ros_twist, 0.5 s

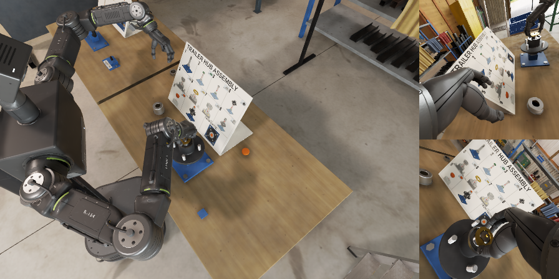R 474 -69 174, 0 0 -100, 79 61 0, 35, tips 12 12 104, 20 61 105, 5 60 105, -8 36 47, -18 35 42. L 471 338 220, -19 -28 -94, -82 58 -1, 60, tips 13 -3 105, 20 -76 106, 5 -76 105, -8 -34 56, -18 -33 50. Base. Camera 444 -573 936, 13 52 -84, 96 -29 -3

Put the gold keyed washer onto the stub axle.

right_twist: {linear: {x: 0.001, y: 0.001, z: -0.015}, angular: {x: 0.00, y: 0.00, z: 0.00}}
right_gripper: {position: 0.020}
right_thumb: {thumb_x: 0.000, thumb_y: 0.000, thumb_z: 0.000}
right_index: {index_x: 0.000, index_y: 0.000, index_z: 0.000}
right_middle: {middle_x: 0.000, middle_y: 0.000, middle_z: 0.000}
right_ring: {ring_x: 0.000, ring_y: 0.000, ring_z: 0.000}
right_little: {little_x: 0.000, little_y: 0.000, little_z: 0.000}
left_twist: {linear: {x: 0.000, y: 0.000, z: 0.000}, angular: {x: 0.00, y: 0.00, z: 0.00}}
left_gripper: {position: 0.060}
left_thumb: {thumb_x: 0.000, thumb_y: 0.000, thumb_z: 0.000}
left_index: {index_x: 0.000, index_y: 0.000, index_z: 0.000}
left_middle: {middle_x: 0.000, middle_y: 0.000, middle_z: 0.000}
left_ring: {ring_x: 0.000, ring_y: 0.000, ring_z: 0.000}
left_little: {little_x: 0.000, little_y: 0.000, little_z: 0.000}
cmd_vel: {linear: {x: 0.000, y: 0.000}, angular: {z: 0.000}}
